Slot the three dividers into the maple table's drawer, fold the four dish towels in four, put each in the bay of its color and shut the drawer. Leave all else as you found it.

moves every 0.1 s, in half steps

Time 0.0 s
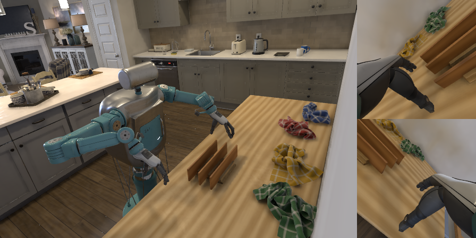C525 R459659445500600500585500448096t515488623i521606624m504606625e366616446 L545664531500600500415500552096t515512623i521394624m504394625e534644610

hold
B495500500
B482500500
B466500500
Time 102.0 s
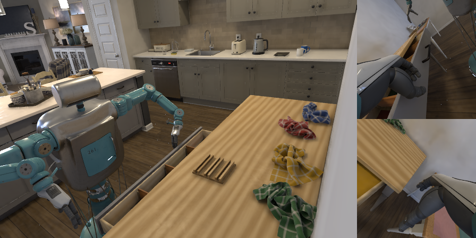C525 R383659400500600500582500442096t515488623i521606624m504606625e290616407 L476703574495596471514529595028t515475624i521432625m504431625e432625638

L549500468
L547498469m500498500
L545498469
L541500472
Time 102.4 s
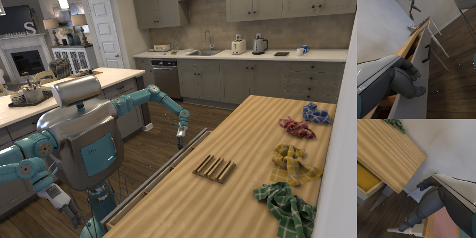C525 R383659400500600500582500442096t515488623i521606624m504606625e290616407 L485703568495596471514529595028t515475624i521432625m504432625e441626632

L538500474m500497501
L534500477
L531500480
L527500481
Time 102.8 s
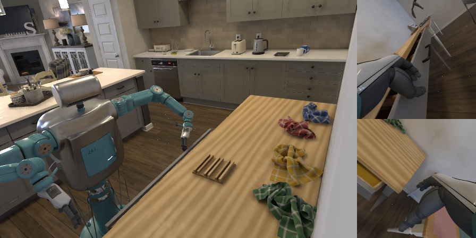C525 R383659400500600500582500442096t515488623i521606624m504606625e290616407 L491703564495596471514529595028t515475624i521432625m505431625e447627627

L527500481m499498501
L525500483
L525500483
L524500485
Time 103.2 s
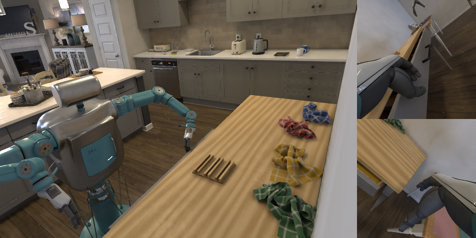C525 R383659400500600500582500442096t515488623i521606624m504606625e290616407 L496703560496596471514529595028t515475624i521432625m504432626e451628624

L518500488
L513500491m499498500
hold
hold
hold
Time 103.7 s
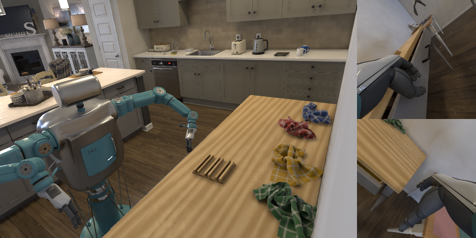C525 R383659400500600500582500442096t515488623i521606624m504606625e290616407 L498703559496596471514529595028t515475624i521432625m504431626e453628621

L497494505
L489486508500498500500
L476476511500496500500m500499500
L467468508502492500500m501501499
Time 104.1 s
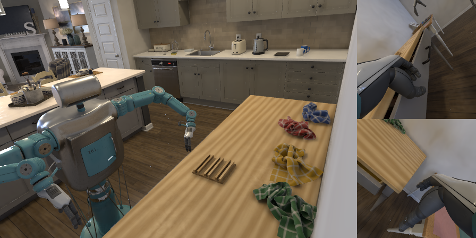C525 R384659400500600500582500442096t515488623i521606624m504606625e290616407 L496701560496596471513529595029t515475624i521432625m503430626e450627625

L469462496504484501500
L476458480504478501500m500502500
L480456467504472501500
L482456459506470501500
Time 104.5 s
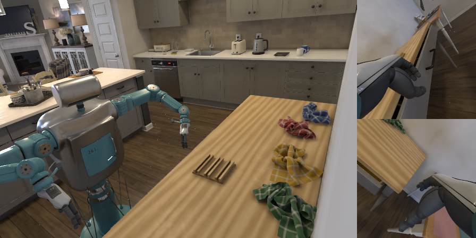C525 R384659400500600500582500442096t515488623i521606624m504606625e290616407 L490692557500597474498526597028t515475624i521432625m504431625e441625633

L482456457506468501500
L484456456504468501500
L484458458504470501500
L485462462504472501500
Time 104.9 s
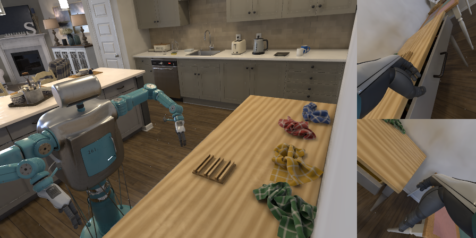C525 R383659400500600500582500442096t515488623i521606624m504606625e290616407 L486683548505598479476521595028t515475624i521432625m504432625e437624635

L490470471502480502500
L495482483502486502500
L499492492
hold
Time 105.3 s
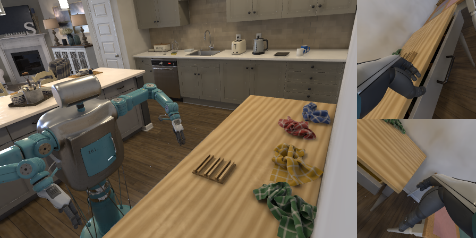C525 R383659400500600500582500442096t515488623i521606624m504606625e290616407 L485678544507598482465519592028t515475624i521432625m504432625e438623635

L500500500
hold
R500498500
R500490500e498478502 L500492500e498484500
R498476500e495446507 L498476502500500498500e498466500
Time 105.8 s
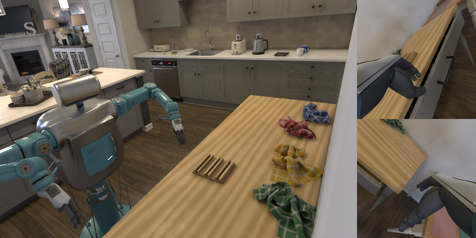C525 R384658400500600500582500442096t515488623i521606624m504606625e290614407 L485677544507598482466520592028t515475624i521432625m504432625e438622635

R498462502e496416511 L498462502e498452500
R498452502e496408513 L498452500e500450500
R500448500e499412515 L500446498e498452500
R500458498500500498500e498432511 L500456500e498462500
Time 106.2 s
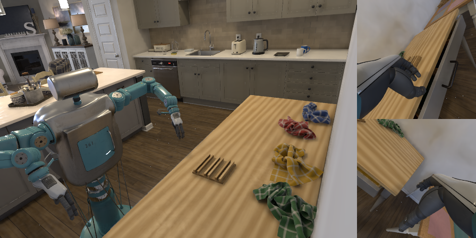C525 R383648400500600500582500442096t515488623i521606624m504606625e290596410 L485666544508598482466520592028t515475624i521432625m504432625e437612635

R500460500e500436508 L500462500e498462500
R500456500e502428510 L502456500e500458500
R500456500e504428509 L500460500e500458500
R500458500e504432509 L500456500e498458500
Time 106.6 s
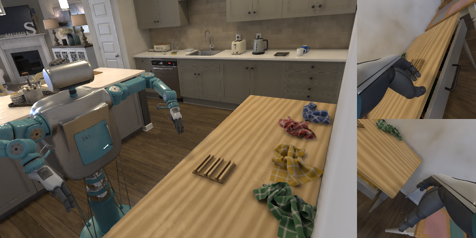C525 R383639400500600500582500442096t515488623i521606624m504606625e290581412 L485658544508598482466520592028t515475624i521432625m504432625e437603635

R500460500e505436507 L500458500e498460500
R500458498e505436507 L500458500e500460500
R502462498500500502500e507436507 L502462500e500460498
R502474500e511442504 L500474500e502466498
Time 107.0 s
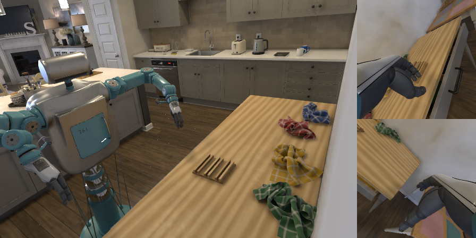C525 R383630400499600500582501442096t515488623i521606624m504606625e292567414 L485649544507598482466520592028t515475624i521432625m504432625e437594635

R502488500e507466503 L502490500500500502500e502482498
Re502488502
hold
L500496500
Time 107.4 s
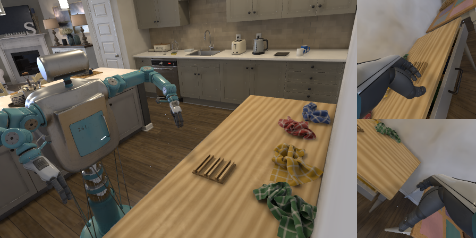C525 R384630400499600500582501442096t515488623i521606624m504606625e293562414 L485649544507598482466519592028t515475624i521432625m504432625e438592635

hold
hold
R500500500 B501502500
B504507500
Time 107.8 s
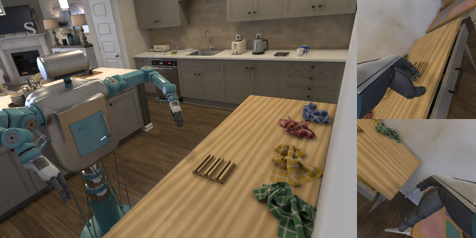C525 R384629400500600500582500442096t515488623i521606624m504606625e293562414 L485648544507598482466519592028t515475624i521432625m504432625e438592635

B507514500
B511520500
B514526500
B516531500
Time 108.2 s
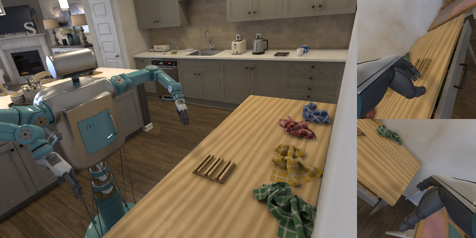C525 R392629404500600500582500442096t515488623i521606624m504606625e301562418 L493648548507598482466519592028t515475624i521432625m504432625e446592639

B519536500
B522541500
B524546501
B526549501
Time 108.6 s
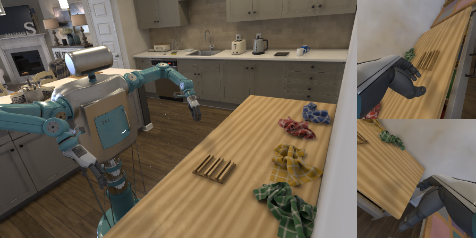C525 R413630415500600500582500442096t515488623i521606624m504606625e319562427 L514648559507598482466519592028t515475624i521432625m504432625e464592648

B528553500
B530556500
B531558500
B532560500
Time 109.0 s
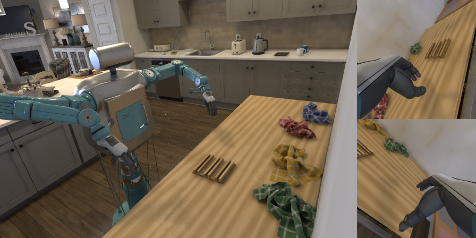C525 R439629428499600500582500442096t515488623i521606624m504606625e344562440 L540648572507598482466519592028t515475624i521432625m504432625e489592661

B533562500
B534563501
B534563501
B533562500
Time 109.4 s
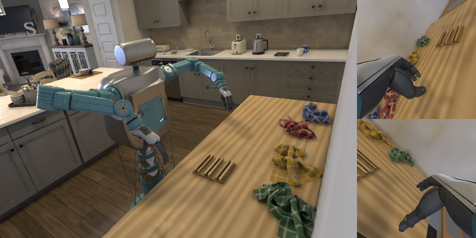C525 R467629442499600500582500443096t515488623i521606624m504606625e373562454 L568649586507598482465519592028t515475624i521432625m504432625e517592675

B532561500
B531560500
B531558501
B529554501
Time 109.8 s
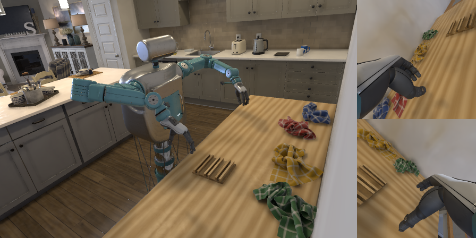C525 R494629456499600500582500443096t515488623i521606624m504606625e400562468 L594649600507598482465519592028t515475624i521432625m504432625e544592689

B527551500
B525548500
B523543500
B521538500
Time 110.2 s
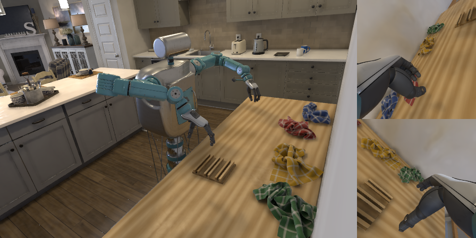C525 R514629466499600500582500443096t515488623i521606624m504606625e421562479 L615649611507598482465519592028t515475624i521432625m504432625e565592700

B518534500
B515529500
B512523500
B509517500
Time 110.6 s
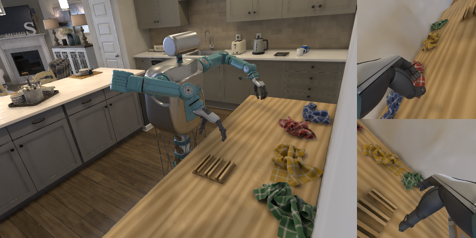C525 R526629473499600500582500443096t515488623i521606624m504606625e434562486 L627649617507598482465519592028t515475624i521432625m504432625e578592707

B506511500
hold
hold
L498498498
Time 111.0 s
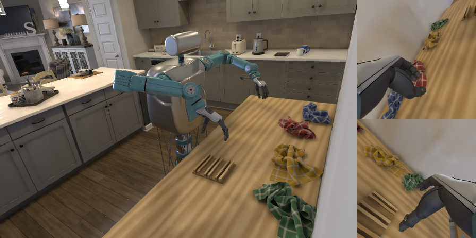C525 R528629473499600500582500443096t515488623i521606624m504606625e437562487 L629648618507598482465519592028t515475624i521432625m504432625e581592708

hold
hold
hold
hold
hold
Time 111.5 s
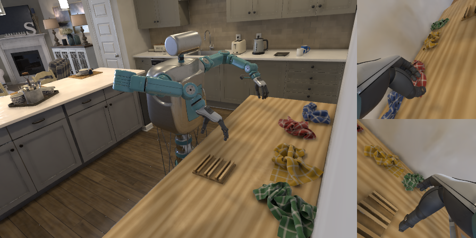C525 R528629473499600500582500443096t515488623i521606624m504606625e437562487 L629648618507598482465519592028t515475624i521432625m504432625e581592708

R500500500502502500500
R500500500507506497500
R500500500517514491500e490510500
R502502502526522485500e486512501
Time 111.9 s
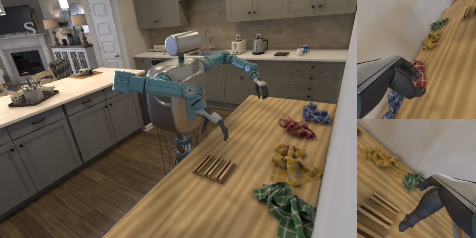C525 R528629473503600506579501439096t515488623i521606624m504606625e436563487 L629648618507598482465519592028t515475624i521432625m504432625e581592708

R504500501537530479500e480518502
R506498501548538475500e476526501
R512492500559546468500e473536499
R518488497569552465500e473540499
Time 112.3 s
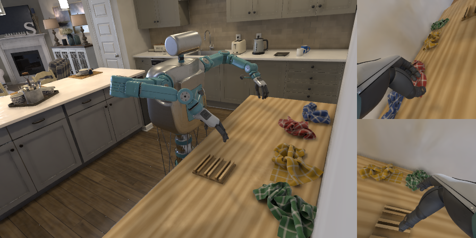C525 R531628475527590535561512421096t515488623i521606624m504606625e431569487 L629648618507598482465519592028t515475624i521432625m504432625e581592708

R523482492578558461500e473546499
R529474482587564457500e475554499
R533468471599566453500e479560498
R535468459609568451500e487564496
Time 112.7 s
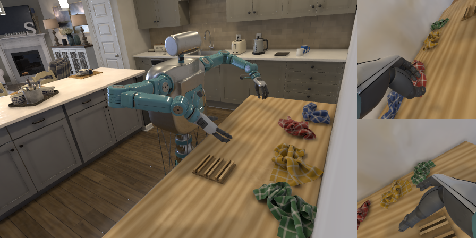C525 R538621472572542556532551420096t515488623i521606624m504606625e426580487 L629648618507598482465519592028t515475624i521432625m504432625e581592708

R536468442617570449500e497570494
R536476430625568450500
R536490422631564453500e522572488
R537510418638562455500e532572488
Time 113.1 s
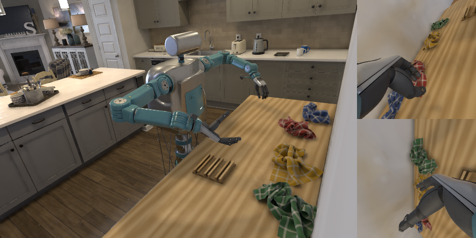C525 R547614456595472516531592475096t515488623i521606624m504606625e428596485 L629648618507598482465519592028t515475624i521432625m504432625e581592708

R542528421640558457500e546564485
R548556430643554461500e556560485
R557572444644550466500
R565588465643546471500
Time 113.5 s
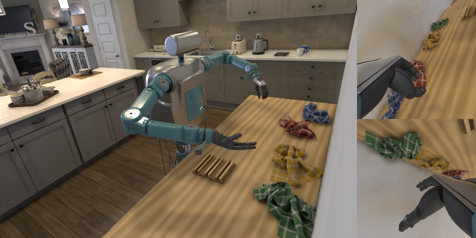C525 R556623438575469442562564546096t515488623i521606624m504606625e440609481 L629648618507598482465519592028t515475624i521432625m504432625e581592708

R571594487638544478500
R575596510633542483500
R577590528624542491500
R574582545615540496500e594490492
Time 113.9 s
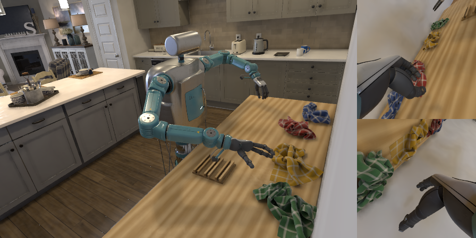C525 R571646438550533420585498553096t515488623i521606624m504606625e459613479 L629648618507598482465519592028t515475624i521432625m504432625e581592708

R567566554606542500500e591476495
R558552558594544504500e587470500
R547540556583544509500e582462503
R538524552573544510500e576456506
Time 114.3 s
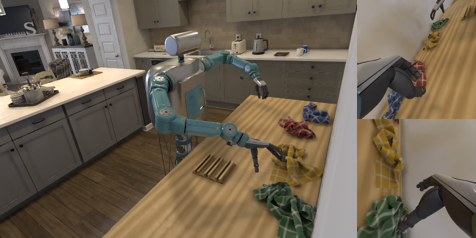C525 R583660450527582450596475512096t515488623i521606624m504606625e478608478 L629648618507598482465519592028t515475624i521432625m504432625e581592708

R529512545563544512500e569454509
R524502538553542512500e563454512
R518494531543542510500e551454513
R513488524534540510500e543458514
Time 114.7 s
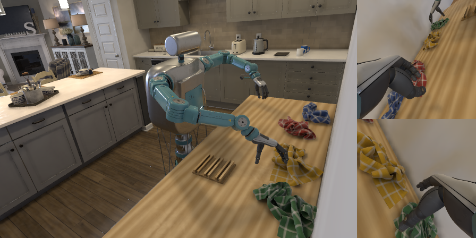C525 R588662460509598481595486472096t515488623i521606624m504606625e491598481 L629648618507598482465519592028t515475624i521432625m504432625e581592708

R507484517526534509500e537462513
R506482511522530506500e529464513
R503486507515526505500e527472511
R503486506511520504500e518478509
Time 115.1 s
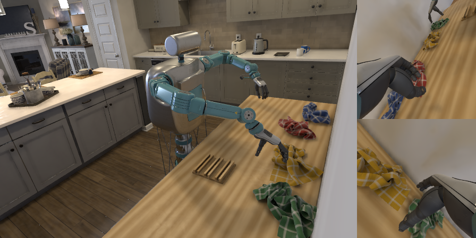C525 R589658463502600497586497450096t515488623i521606624m504606625e498590483 L629648618507598482465519592028t515475624i521432625m504432625e581592708

R501490504507512503500e513486506
hold
hold
R500500500500500500500
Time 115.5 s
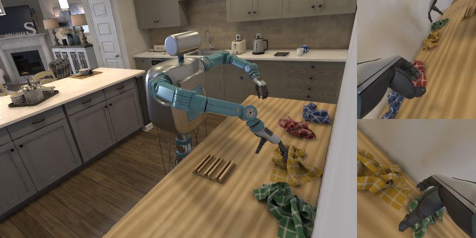C525 R589657464500600500583500445096t515488623i521606624m504606625e499588484 L629648618507598482465519592028t515475624i521432625m504432625e581592708

hold
hold
R502504500t500505501i500495501m500495500
R504508499t500510501i500490501m500489500
R506516497t500511501i500488501m500488500
